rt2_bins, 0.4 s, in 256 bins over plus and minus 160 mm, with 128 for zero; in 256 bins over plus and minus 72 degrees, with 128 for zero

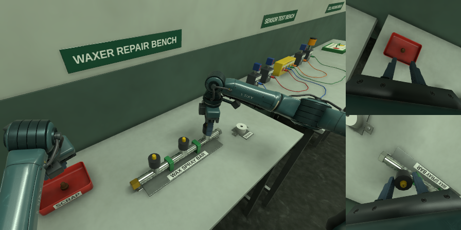R 577 -129 948, 0 0 -100, -82 57 0, 47. L 613 400 1015, 44 14 -89, 29 -96 -1, 36. Base. Camera 193 275 1419, 68 -42 -60, -53 -85 -1

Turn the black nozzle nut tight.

0 128 129 131 128 128 167 125 128 128 128 128 128 128 172 128 128 128
